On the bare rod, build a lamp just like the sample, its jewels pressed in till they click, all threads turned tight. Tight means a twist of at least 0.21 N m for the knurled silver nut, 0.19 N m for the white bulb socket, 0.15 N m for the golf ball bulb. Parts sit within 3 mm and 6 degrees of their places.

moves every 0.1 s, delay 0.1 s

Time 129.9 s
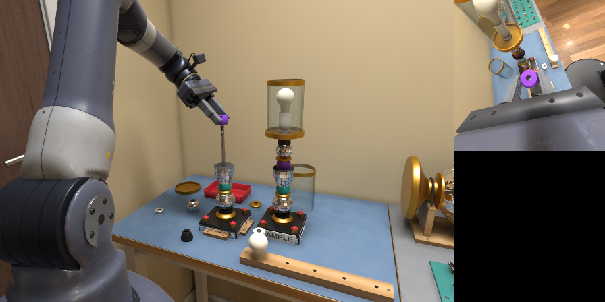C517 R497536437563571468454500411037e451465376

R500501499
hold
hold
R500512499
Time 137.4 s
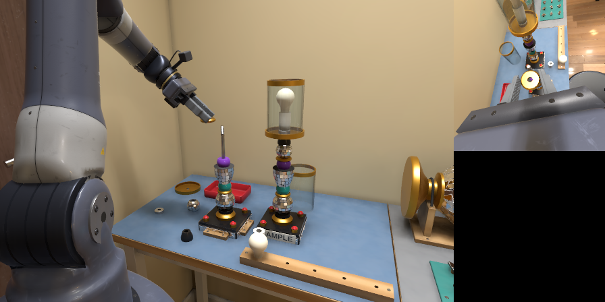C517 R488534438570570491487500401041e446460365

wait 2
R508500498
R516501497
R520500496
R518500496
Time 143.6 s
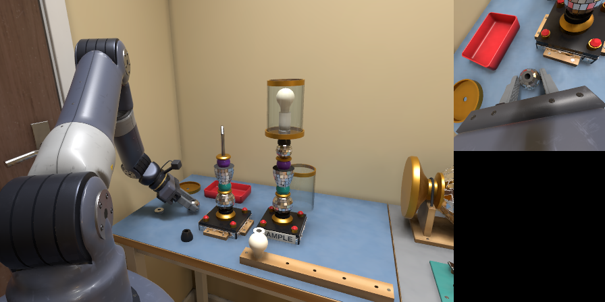C517 R470610460569570516522500402041e435496408

hold
hold
hold
R501484498
R502466495
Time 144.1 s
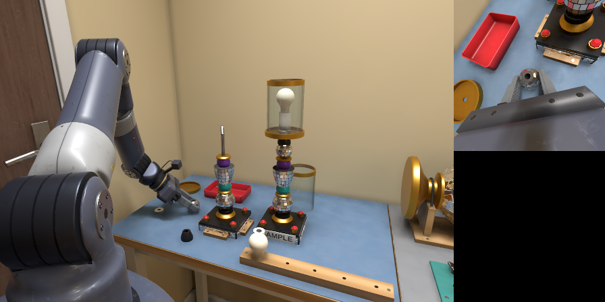C517 R471608460569570516522500403040e436494407

R506451488500501500500
R509444482500502500500
R511441479500502500500
R512439477
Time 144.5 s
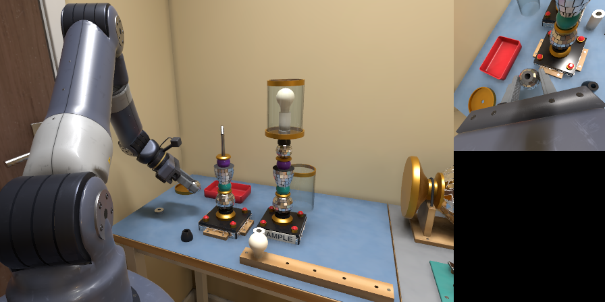C517 R474585454569571515521500402040e439477392

R512439476500502500500
R512438476
R512439476
R512439477
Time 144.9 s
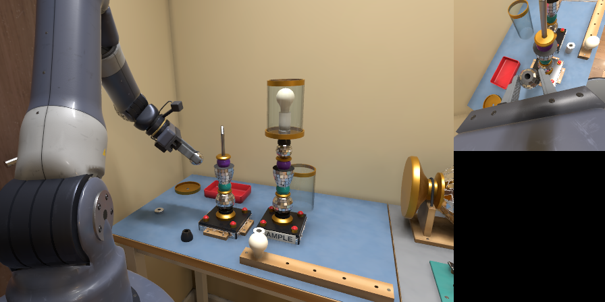C517 R478562445569571514520501402040e442465376

R513440478
R513447480499499499500
R512460486500498499500
R511475492500498500500
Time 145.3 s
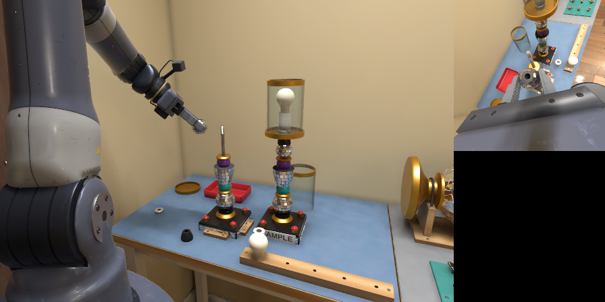C517 R483537436569571515521500402040e444456354

R509487497
R506495500
hold
hold
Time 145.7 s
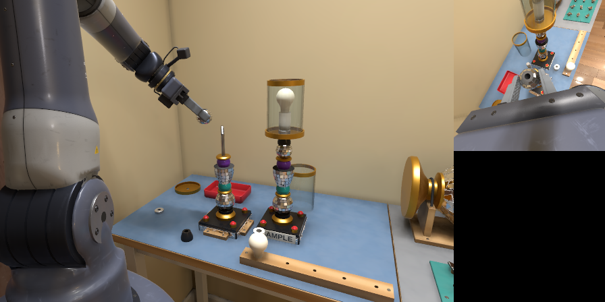C517 R486533435569571516522500402040e445455349

hold
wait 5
R510501501
R520502504
R524501505
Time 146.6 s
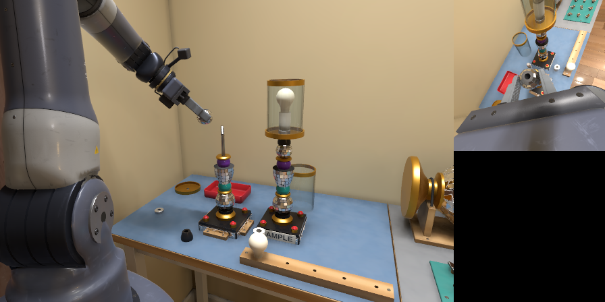C517 R489533435569571515522500402040e446455350

R521500504
R515501502
R509502501
R504502500
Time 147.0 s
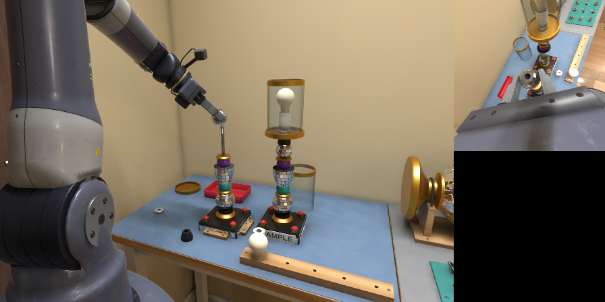C517 R496534437569571516522500402040e448456352

R501502500
R500504499
R500505499
hold
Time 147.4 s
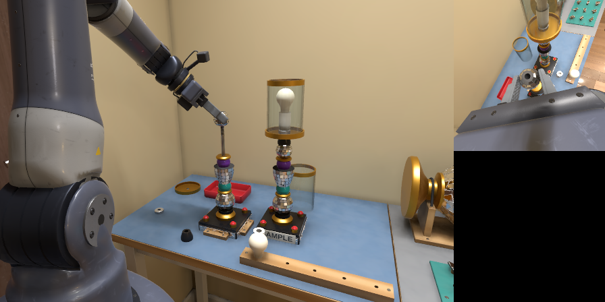C517 R497536437569571516522500403040e448456353

R500502499500500500500
hold
hold
R500515499
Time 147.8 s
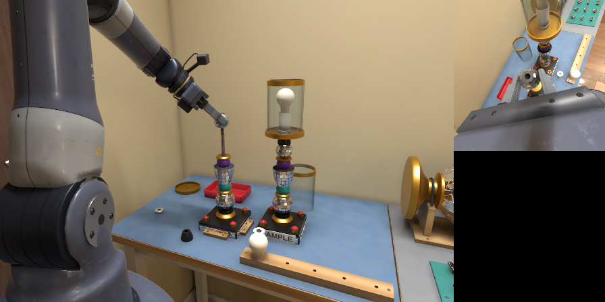C517 R497536437569571516522500403040e448456353

R500530499
R500537499
R500536499
R499529499
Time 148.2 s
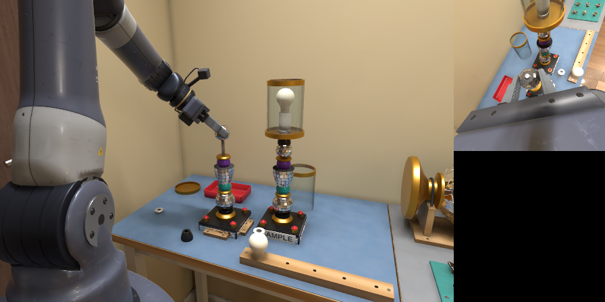C517 R497549437569570516522500402040e449458361

R499520499
R499510499
R500503499500500500513
hold
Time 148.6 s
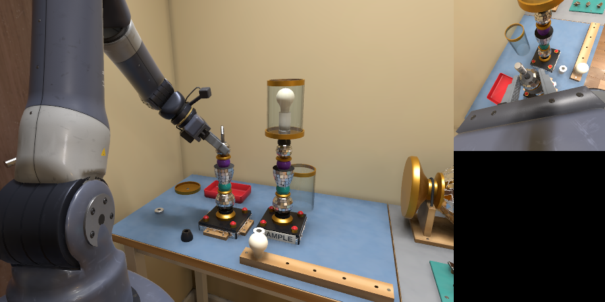C517 R497556437569570516522500402041e449460364

hold
R500499499
hold
hold
hold
